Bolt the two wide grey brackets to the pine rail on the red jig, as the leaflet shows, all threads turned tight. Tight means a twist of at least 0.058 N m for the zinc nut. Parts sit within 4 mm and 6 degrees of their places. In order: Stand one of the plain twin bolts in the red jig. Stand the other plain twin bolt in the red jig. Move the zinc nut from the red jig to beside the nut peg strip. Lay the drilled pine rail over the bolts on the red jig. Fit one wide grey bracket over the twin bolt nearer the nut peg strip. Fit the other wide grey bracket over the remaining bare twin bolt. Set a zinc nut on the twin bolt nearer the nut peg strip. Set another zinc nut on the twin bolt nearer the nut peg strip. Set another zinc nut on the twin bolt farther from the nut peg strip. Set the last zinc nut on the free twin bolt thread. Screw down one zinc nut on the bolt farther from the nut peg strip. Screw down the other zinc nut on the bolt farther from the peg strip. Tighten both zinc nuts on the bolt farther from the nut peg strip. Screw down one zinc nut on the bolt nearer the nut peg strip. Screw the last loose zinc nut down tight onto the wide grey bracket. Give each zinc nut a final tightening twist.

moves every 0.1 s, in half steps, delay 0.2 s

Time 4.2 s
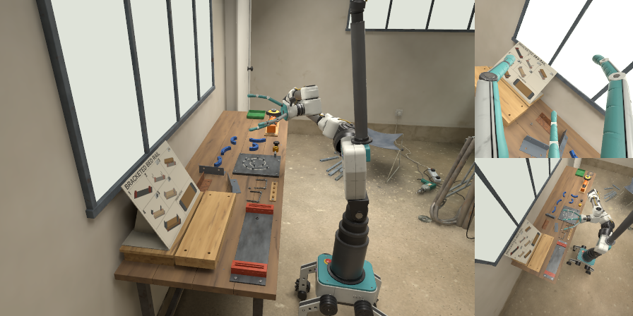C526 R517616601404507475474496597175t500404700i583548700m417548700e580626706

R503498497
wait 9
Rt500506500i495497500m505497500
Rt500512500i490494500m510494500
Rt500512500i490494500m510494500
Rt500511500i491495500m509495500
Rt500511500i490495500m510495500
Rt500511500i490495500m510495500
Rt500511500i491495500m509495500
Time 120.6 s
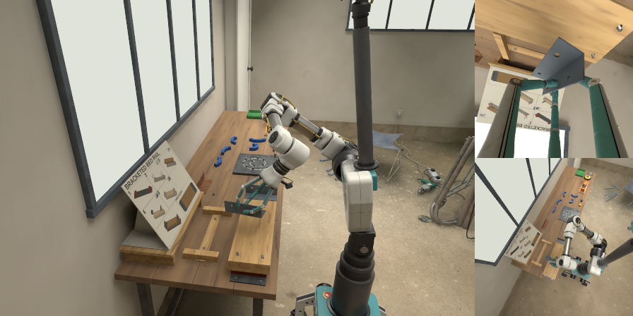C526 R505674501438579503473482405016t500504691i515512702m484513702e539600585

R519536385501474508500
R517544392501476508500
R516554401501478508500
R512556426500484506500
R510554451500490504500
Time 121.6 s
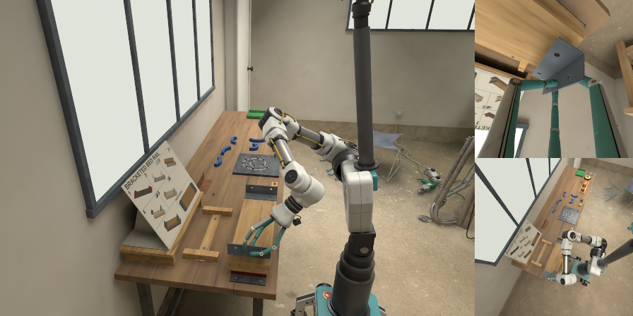C526 R509690469434574489496482402016t500504691i515512702m484513702e536607558

hold
R503496501
R503498503
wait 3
R504508500497498499500
R507518501495496498500
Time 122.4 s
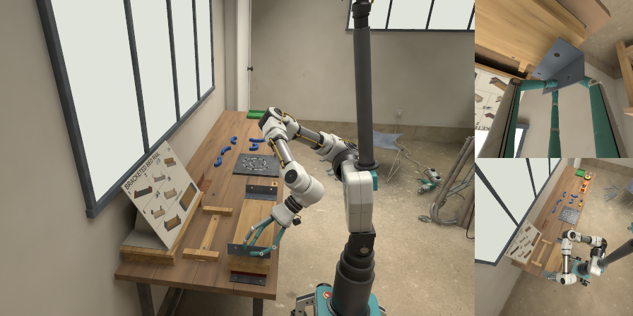C526 R509691470434574489496482402016t500504691i515512702m484513702e536607559

R507518501
hold
R504498499
hold
hold
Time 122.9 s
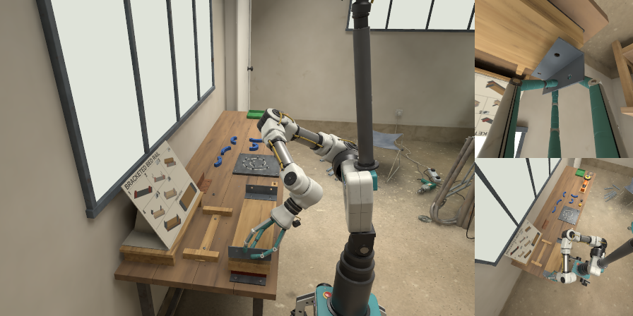C526 R509694470435574486498480402016t500504691i515512702m484513702e535609560

hold
R502500499
R503504501500502500500
R503508501
R504508499
R504506499
R504504499
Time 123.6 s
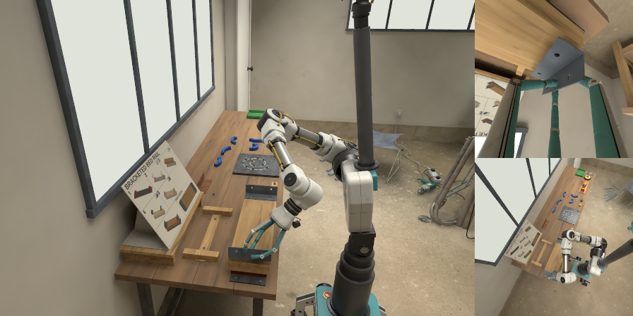C526 R509695470435575487497480402016t500504691i515512702m484513702e534610560

R502504499
R503506501
R502496499t500512496i502496497m499494497
Ri505496497m496492497
Rt500512495i508494497m494489497
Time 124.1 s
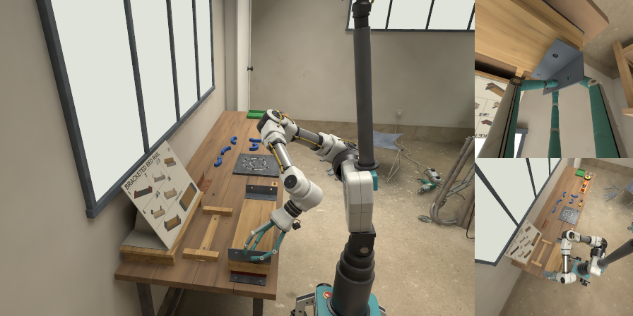C526 R509696470435575487497480402016t500504691i515511701m484514702e534610559

Rt500515493i504489496m497486496
Rt500517491i499484497m502483496
Ri494481497m507481495
R503494501
R503490501
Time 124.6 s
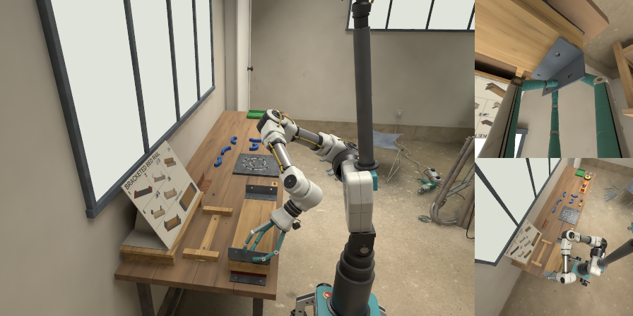C526 R509696470435575487497480402022t500504692i520513699m481514700e534610560

R503484501
R504482499t500515493i492495499m505493500
R504482499t500517491i488493499m507490500
R504486499m507488499
R502490499t500517490i488487496m509483496
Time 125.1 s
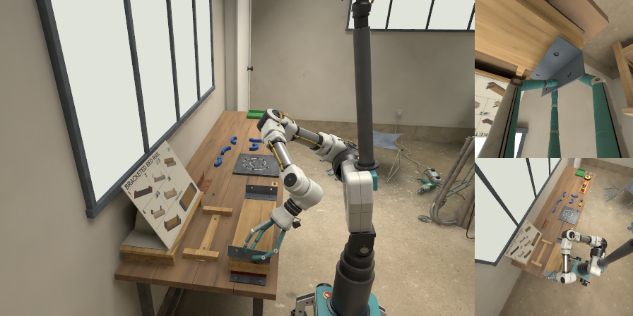C526 R509694470435575487497480402020t500504692i519513701m482514701e535609560

Ri491482495m508480495
Ri493481495
hold
hold
R502498499501498497500
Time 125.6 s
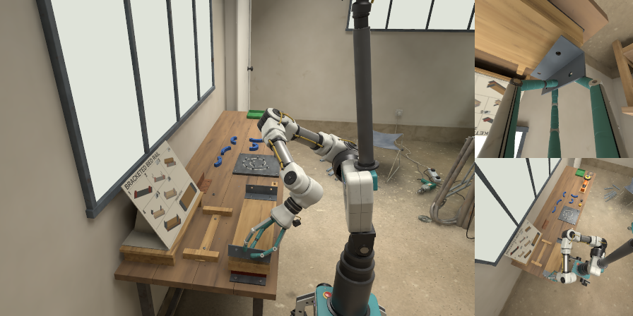C526 R509693470435575487497480402015t500504692i514512701m484512702e535609560

R500502500504496494500
R499504498505494491500
R499504498505494491500
R502504499
R502504499
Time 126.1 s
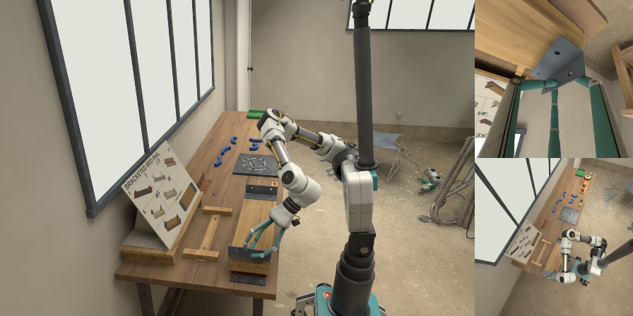C526 R509694470438577487499482402015t500503692i514512701m484512702e534610562

R503504501
R502506499
R502496499
hold
hold
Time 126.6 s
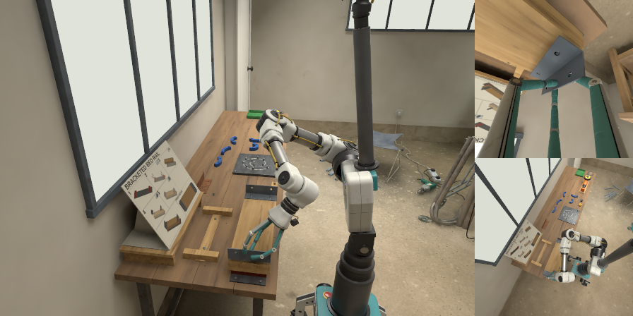C526 R509696470439578487499483401015t500504692i514512700m484512702e534611562

hold
hold
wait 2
R504492500
R504488500
R503484501
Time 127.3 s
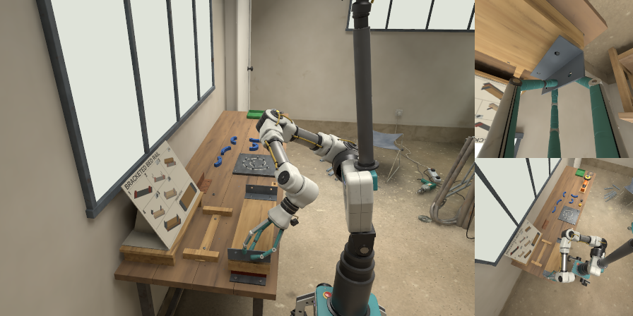C526 R509695470439578487499483401015t500503692i514512701m484512702e534611562

R502484499
R502488499
hold
hold
hold
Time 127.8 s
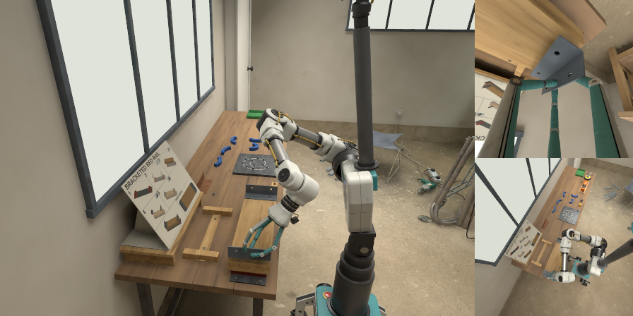C526 R509693470439578487499483401015t500503692i514512701m484512702e534610562

R502498499500500500500
R504500499498500501500
R504504499496502501500
R504506499494502502500
R504506499
R504504499
R504504499
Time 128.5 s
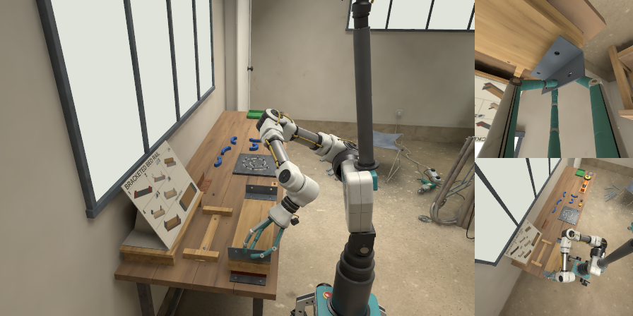C526 R509694470439578485499481402015t500503692i514512701m484512702e534610562

R504504499
R504506499
hold
R502504499
R502502499
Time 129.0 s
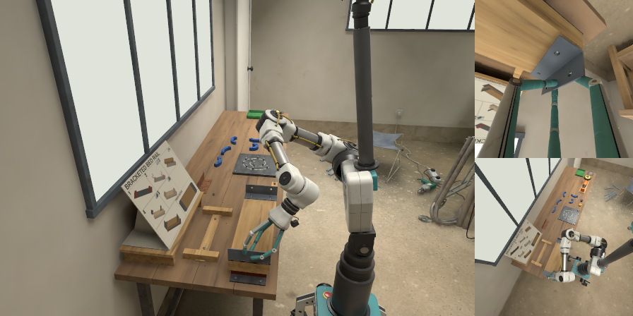C526 R509696470438577485499480402015t500503692i514512701m484512702e533611562

R503502501
R503500501
R504500499
R504500499
R504502499
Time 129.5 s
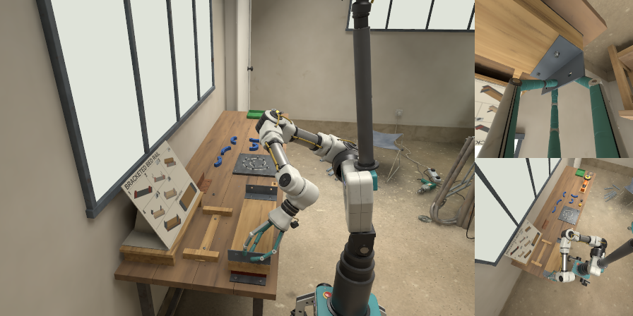C526 R509697470438577485499480402015t500503692i514512701m484512702e533612562

R502496499
hold
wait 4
Rt500501501i504502500m496502500
Rt500481507i510506500m489506500
hold
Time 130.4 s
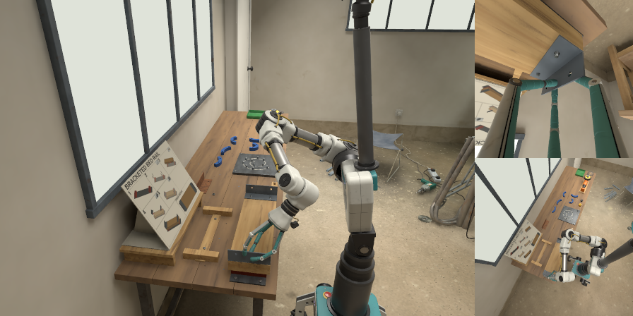C526 R509697470439577485499480402014t500503692i514512701m484512702e533612562

Rt500481506i510505499m489506499
R502502499t500485502i510504499m492503498
Rt500487501i507501499m496501498
Rt500489500m499499499
hold
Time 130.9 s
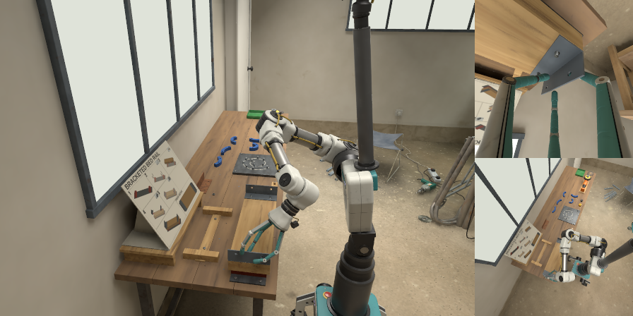C526 R509697470438577485499480402049t500477700i529519700m469519701e533612562

Rt500498500i500499500
Rt500501500
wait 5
R501498497
hold
hold
R502466499
R502430499
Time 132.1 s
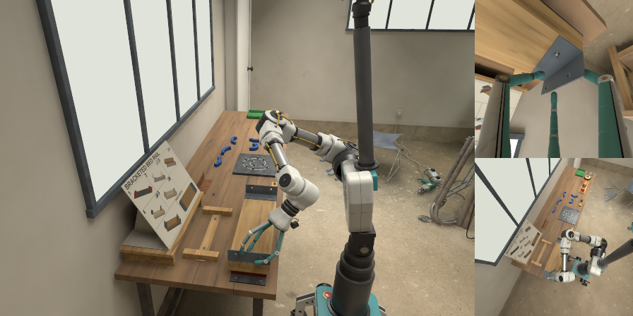C526 R509697470438577485499480402054t500471700i531518699m469518700e533612562

R502392499
R504374500498500501500
R504364505496502501500
R504366516494506500500
R509380544487512501500
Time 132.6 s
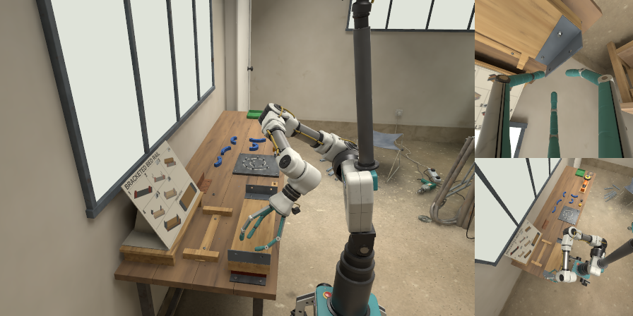C526 R509676470438577484499479402054t500471700i531518699m469518700e537603567

R514402572477520503500
R519428600469526504500
R523450616463530504500
R521468623460532503500
R523480627458532502500
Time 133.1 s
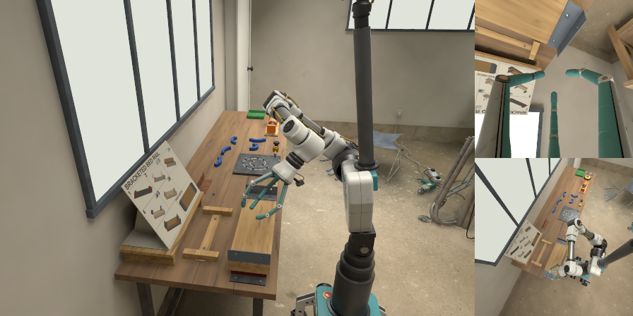C526 R512656486435573480485462409054t500471700i531518699m469518700e543596587

R523490627459532499500
R523498627459532495500
R520504626461532490500
R519506624464532484500
R519512624468532478500e567566635
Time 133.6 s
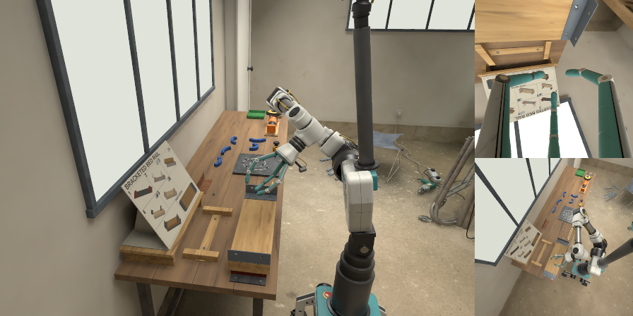C526 R515653514430567474465436431054t500471700i531518699m469518700e550603619

R519514622471534475500e575568629
R518518620476534471500e582568618
R516522616478534466500e582570603
R515526613483534462500e577566585
R513530609486534460500e574560572
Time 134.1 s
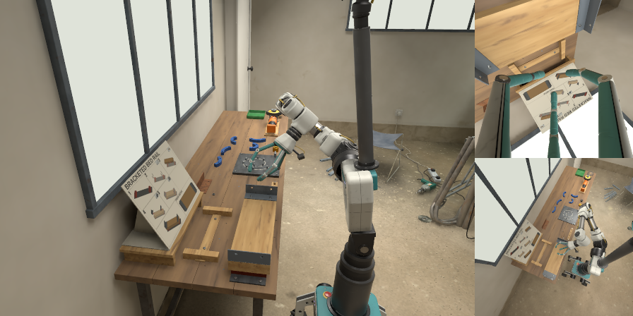C526 R519658542437574475438433459054t500471700i531518699m469518700e566617646

R512534605491536456500
R510536601493536455500
R510540600497536454500
R511546597501536454500
R509552593504534455500
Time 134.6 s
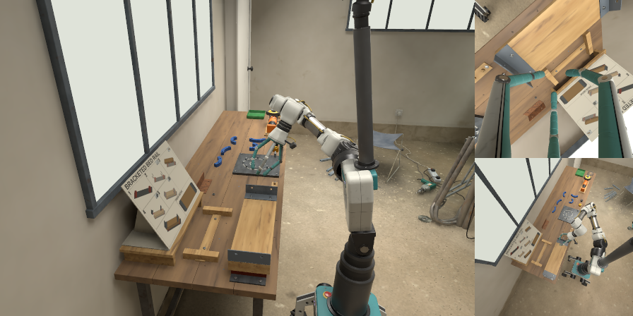C526 R523666566458589483412456484054t500471700i531518699m469518700e579628658

R507562588507534458500e525528518
R507574583509534462500
R507584577508532467500
R507598566508528471500
R506608558509524475500
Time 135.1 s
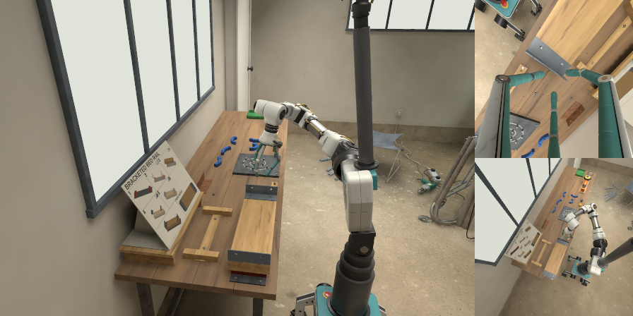C526 R526680585483598493402483505054t500471700i531518699m469518700e582633662

R504618543507518480500
R504618531505514485500e515540511
R503606518503508492500
R503584507503504497500
R503550501
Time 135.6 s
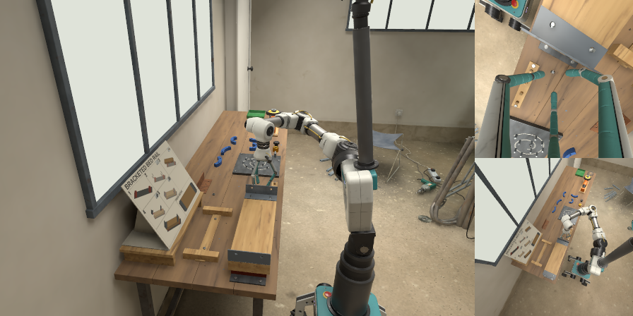C526 R528707597500600499402500520054t500471700i531518699m469518700e585644665

R501522497
hold
hold
hold
hold
hold
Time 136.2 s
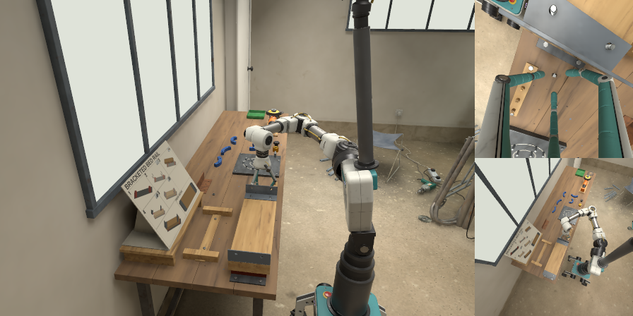C526 R528714597500600499402500521054t500471700i531518699m469518700e585646665

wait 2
R495512498t500506500i496497500m505497500
R489528500502500499500
R487536501t500506500i496497500m505497500
R491530499t500506500i496498500m505497500
R497516499t500506500i495498500m505497500
Rt500506500i495498500m505497500
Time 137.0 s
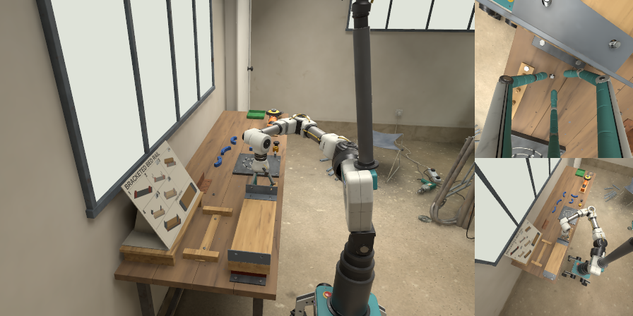C526 R526719598500600500402500521040t500478700i526515700m475515700e584648664

Rt500506500i496498500m505497500
R501498497t500506500i496497500m505497500
Rt500506500i496497500m505497500
Rt500506500i496497500m505497500
Rt500506500i496498500m505497500
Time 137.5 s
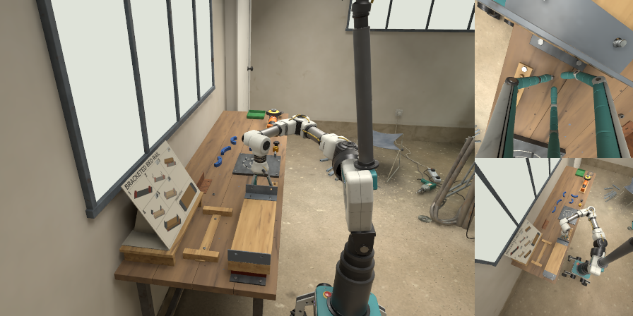C526 R526720598500600500402500521022t500488700i519511699m483510700e584648664

Rt500506500i496498500m505497500
Rt500505500i496498500m505497500
Ri496498500m505497500
Ri496498500m505497500
Ri496498500m505497500
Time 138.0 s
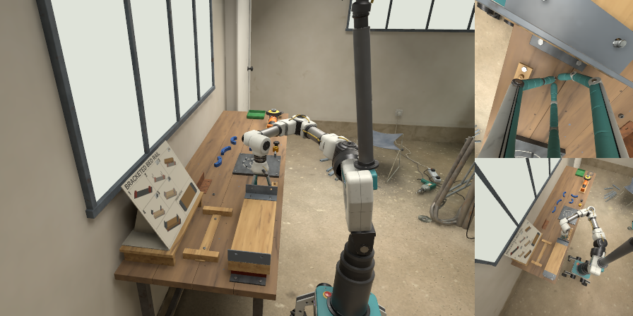C526 R526720598500600500402500521008t500496700i514508699m490506700e584648664

Ri496498500m505496499
Ri496498500m505497499
Ri496497500
Ri496497500
R501500497i495497500
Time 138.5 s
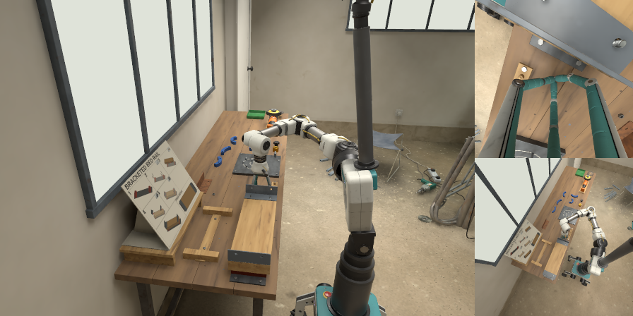C526 R526720598500600500402500521001t500496700i508505700m494504701e584648664

R502502499t500502499i498499499m503498498
R500502500t500506498i494496497m508495497
R496502500t500509496i490494495m512493495
R494502500t500509497
R489502500
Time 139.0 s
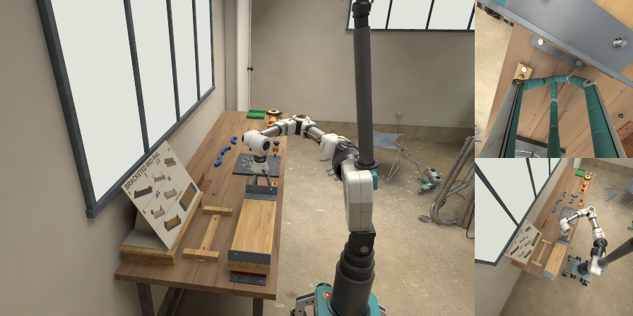C526 R526720598500600500402500521000t500496700i506504699m495503700e584648664

R489500500
R487500501
R490500502
R492500501
R496496500
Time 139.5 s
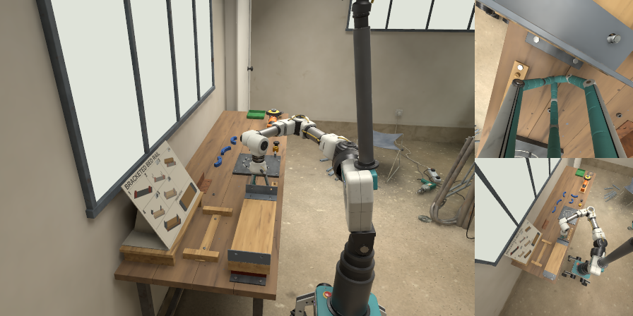C526 R523720598500600500402500521000t500497699i505504699m495504700e582649664

R499490498
R509486496t500508497
R521482494
R521472494
R513460495
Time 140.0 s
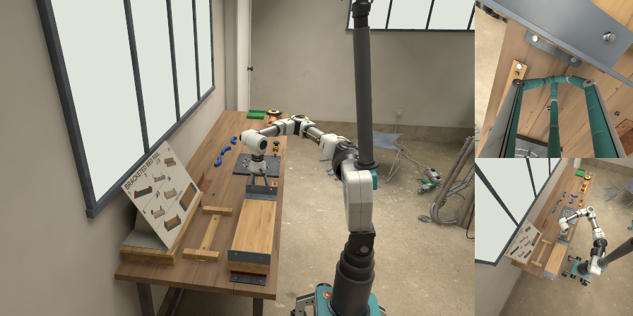C526 R524719598500600500402500521000t500497700i505504699m495504700e583648664

R505462496
hold
hold
Rt500505498i495496498m507495497
hold
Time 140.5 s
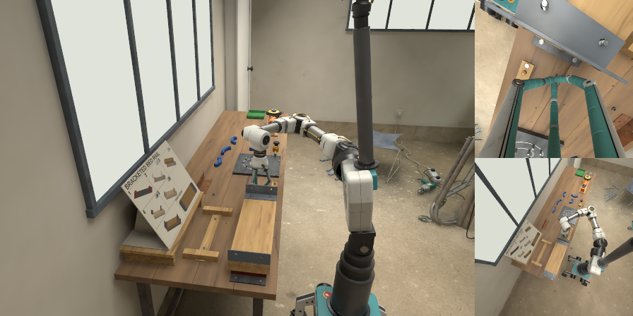C526 R525713598500600500402500521000t500497700i505504699m495504700e583647664

R499500498i495497498m507496497
R492514501t500505498
R481530506e497504499
R481536506t500504498i495497498e495510498
R484532504m506496497e497508499
R494520500
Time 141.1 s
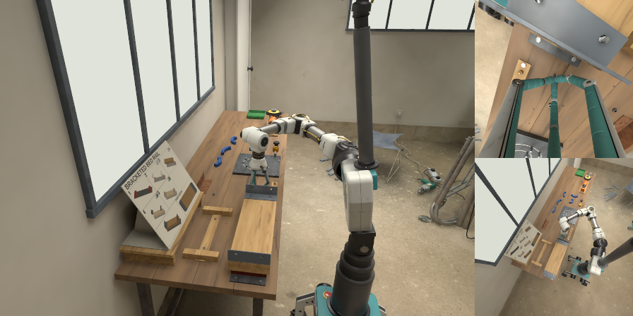C526 R522717599500600500402500521000t500496700i506504699m495504700e582647664

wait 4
R501502497
Rm506497498
R499504498
R495504498t500503499
R491502499t500505498i494496497m508495496
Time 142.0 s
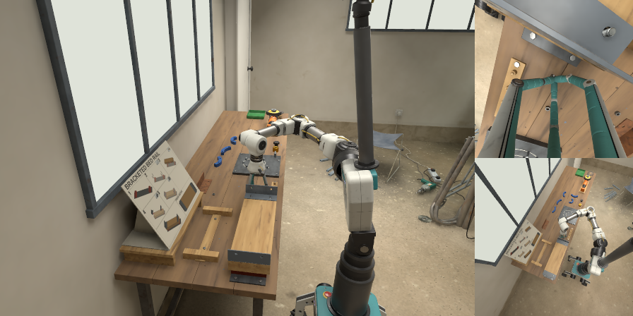C526 R522720599500600500402500521000t500497699i506504699m495504700e582648663

R489502500t500506498i492495497m510495496
R487502501m509495496
R487502501t500503499i496497498m505497498
R489500500t500502499i496497498
R493498499
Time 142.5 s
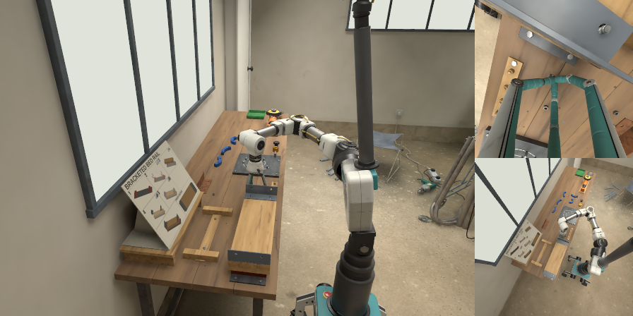C526 R519720599500600500402500521000t500497698i506505699m495505700e581648663

R497492497
R501488497
R511484496
R522482496
R521470494
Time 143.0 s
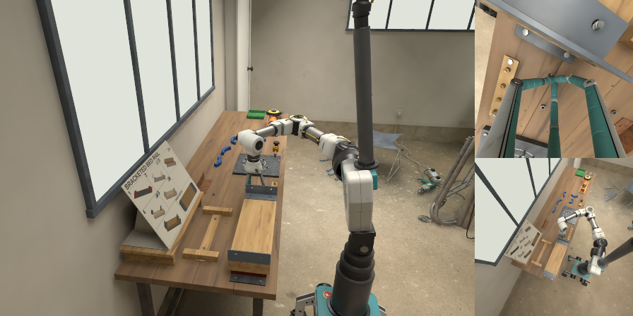C526 R518720599500600500402500521000t500496699i506504699m495504700e580648663

R514460497500498500500
R505464496
hold
hold
hold
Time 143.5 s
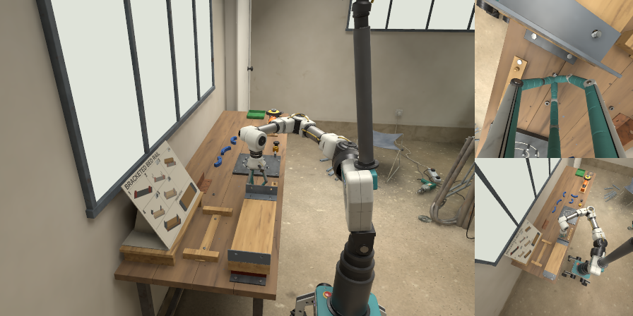C526 R521714599500600500402500520000t500496699i506504699m495504700e582646663

hold
R498508494500530500500
R494516491500558500500t500503499
R494524490500574500500
R494526490501572502500e491502495
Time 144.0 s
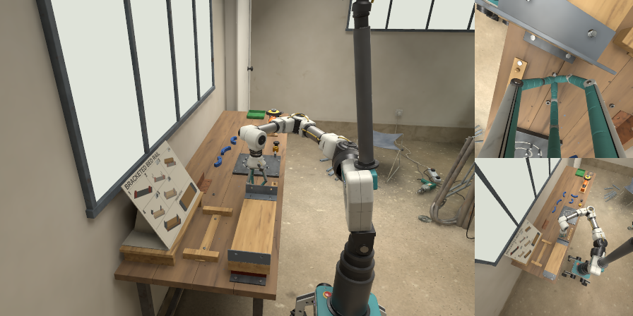C526 R520715598500600500406500534000t500496699i506504699m495504700e581647663

R496524491501554502500e495504498
R497520493501536502500e497504499
R499512496500518500500
hold
hold
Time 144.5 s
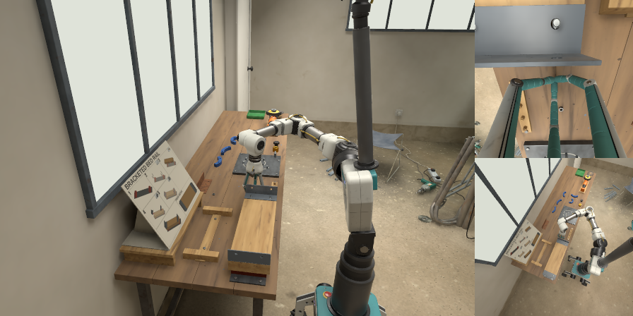C526 R519720597500600500425500567000t500496699i506504699m495504700e579647662

Rm505498498
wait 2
R503502497
R503504497500498500500
R502506495
R500504494
R496504491i495497498
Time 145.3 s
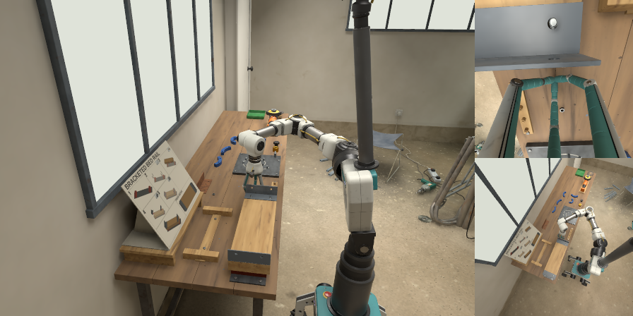C526 R519720597500600500426500567000t500496699i506504699m495505699e579647662

R494504490
R493504488
R491502488
R494500490
R496498491t500503499
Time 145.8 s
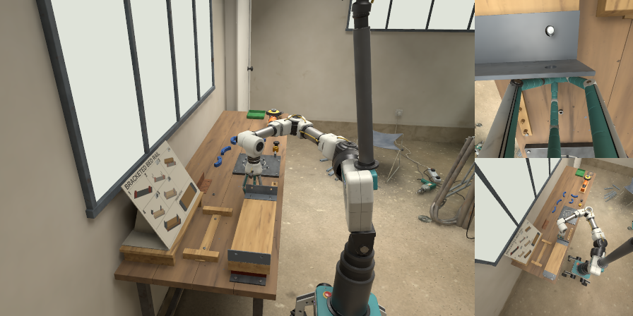C526 R518721595500600500425500567000t500496699i506504699m496504699e577648661

R498494494
R501488497
R509484505
R516482513
R515470511
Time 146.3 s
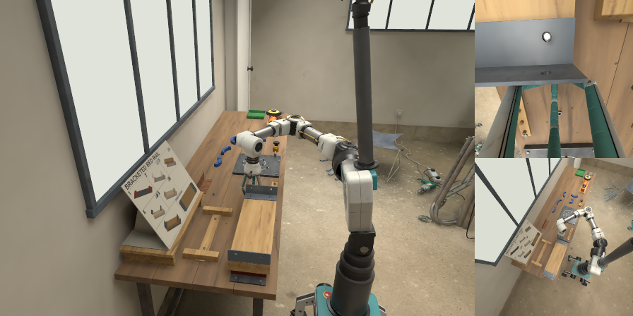C526 R517720595500600500425500567000t500496699i506504699m495505699e576647661

R509458507
R504464499
R501480497
hold
Ri495497498
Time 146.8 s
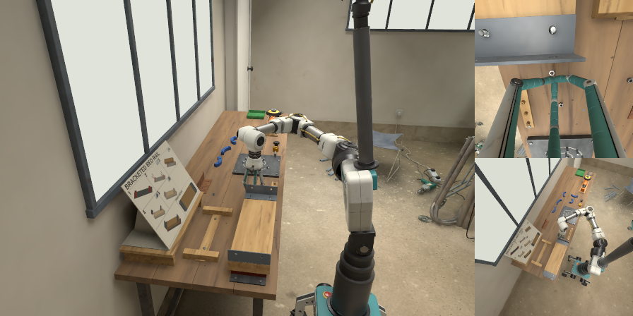C526 R519714597500600500425500567000t500496699i506504699m495505699e579646662

hold
R503494497
R506476493t500498499i499499499m500500499
R508462488t500489500i506503500m492504500
R508480488500502500500t500483501i510506501m487507501
R505512491t500486501i510506501m488507501
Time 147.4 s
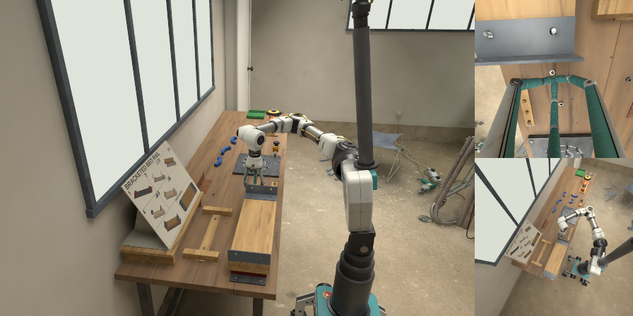C526 R519712596500600500425500567001t500494698i506504699m495505699e578645662

R503524497m493504500
R501516497t500499500m498501500
Rt500501500m500499500
hold
hold
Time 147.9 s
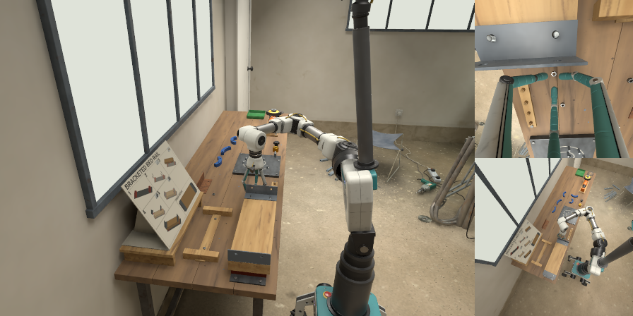C526 R520713595500600500426500567027t500479699i517510700m482511700e578646662

R502516499500494500500
R502534499500490500500t500501500m501499500e505510502
R502546499500490500500
R499544498500492500500
R501536497
R501526497
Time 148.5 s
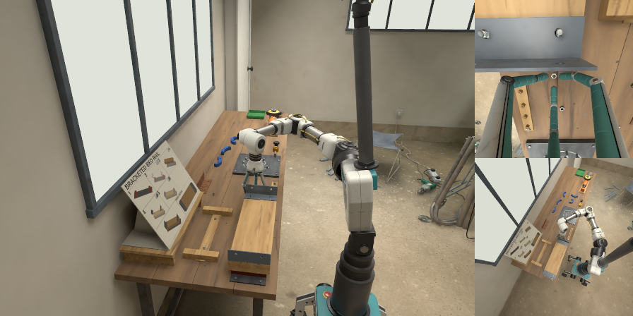C526 R520718595500600500423500564026t500480699i517510700m483510700e578647662

R501514497
hold
hold
R501472504
R501444514
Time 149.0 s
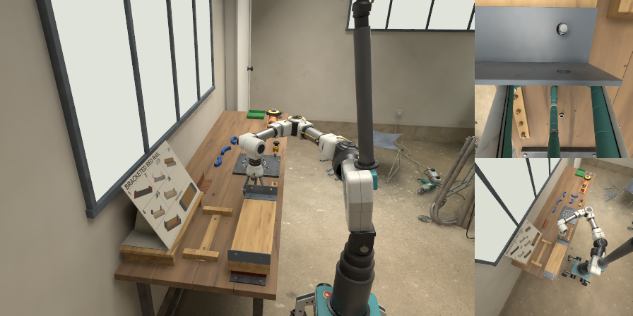C526 R520723595500600500422500562025t500481699i516510699m483510699e578649662

R498428550500502500500
R498434587500506500500
R496448614500508500500
R496462618500508500500e570492524
R498490591e552498516
